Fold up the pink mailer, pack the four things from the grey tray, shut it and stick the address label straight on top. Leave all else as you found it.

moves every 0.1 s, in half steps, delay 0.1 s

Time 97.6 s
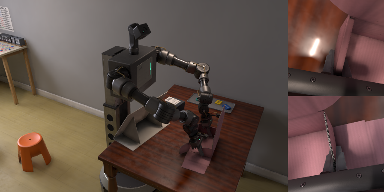C529 R600789575542588480458500409003e533694553 L624789627532594485458500409010e610694689

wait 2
L510540496
L510526496
L510514496
L510512496e499504502
L508514497e498504499
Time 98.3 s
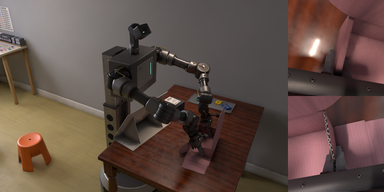C529 R600789575542588480458500409003e533694552 L624789627533593485458500409010e611694690

hold
R499522497 L507516499
R499522497501498503521
R499514497
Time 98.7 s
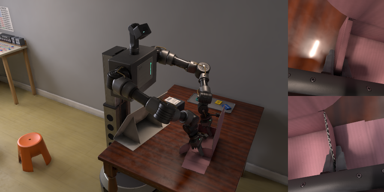C529 R600789575542588480458500409003e533694552 L624788627534593484458500409010e611693690

R496500498
R491460505502498501500
R481418505500500500540
R461408495500500500540
